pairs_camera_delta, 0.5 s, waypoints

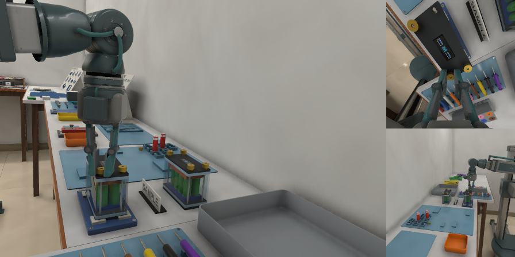R -164 68 476, -9 98 19, 100 9 3, 14. Base. Camera 1086, 9 -98 -19

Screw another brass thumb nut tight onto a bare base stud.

position x=+0 y=-1 z=+0 rotation rx=-0.4 ry=+6.7 rz=+1.2 grip=+10 | base forward=+0 left=+0 turn_left=+0.0
